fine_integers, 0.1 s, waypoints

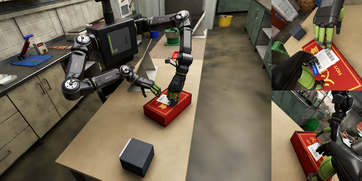R 390 -17 885, 18 14 -97, 75 63 22, 73, tips 15 3 124, 21 91 125, 4 91 126, -13 91 122, -27 92 108. L 494 66 880, -9 20 -98, -14 97 21, 58, tips 15 -10 124, 21 -83 125, 4 -84 125, -12 -83 121, -27 -85 110. Base. Camera 990 -510 1455, -70 44 -56, 61 78 -14
39024,-1679,88471,12766,27398,3020,7300,1516,256,12399,2062,9050,12540,437,9061,12570,-1267,9081,12215,-2692,9174,10827,49438,6646,87964,2307,-30384,-3206,5806,1485,-1043,12447,2104,-8318,12496,388,-8380,12502,-1237,-8330,12148,-2727,-8501,10973,0,0,0

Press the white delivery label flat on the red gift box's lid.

39130,-241,86671,12799,27426,3019,7298,1522,264,12401,2059,9065,12539,440,9075,12572,-1272,9095,12215,-2808,9170,10827,49395,6896,87535,2458,-30263,-3346,6191,1493,-1054,12449,2100,-8324,12493,273,-9148,12702,-1229,-8343,12142,-2717,-8500,10974,10,-3,-3
